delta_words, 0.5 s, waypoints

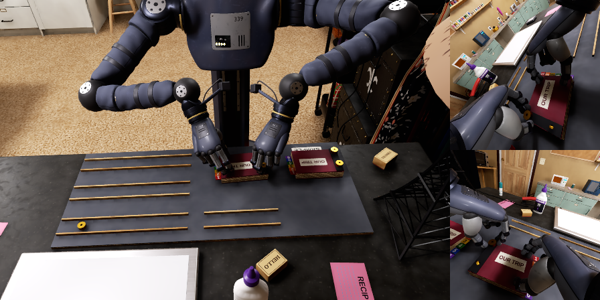R -18 678 694, 42 91 0, 7 -3 -100, 47, tips 15 16 124, 24 78 125, 7 78 125, -10 40 66, -21 39 59. L 83 676 676, 0 100 0, 58 0 81, 20, tips 15 -29 124, 23 -64 125, 6 -64 125, -10 -40 66, -21 -39 59. Base. Camera 1491, -2 68 74, 100 4 0

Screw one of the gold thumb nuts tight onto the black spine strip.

R left 1 down 11 away 1 tipaway 2 open 2t500501500i500500500m498504502r500500500l501500500 L right 1 down 1 cw 16 close 20t502477493i499512496m499513495r500500497l500499498 B500500500
